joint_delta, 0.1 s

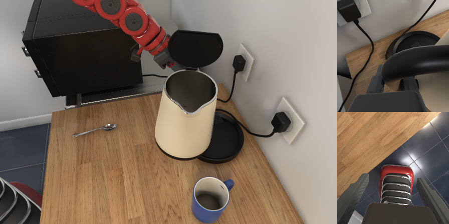R joints 18 38 -29 5 22 -40 49, 587 96 317, 0 0 -100, 0 -100 0, 80. L joints 78 36 -25 -9 29 -8 -21, 676 637 161, 59 28 -76, 41 -91 -2, 24. Torso joints 814. Camera 879 173 602, -34 56 -76, 85 52 0

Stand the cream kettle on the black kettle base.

R502499498501499499501500 L357522567453424536667476 T501
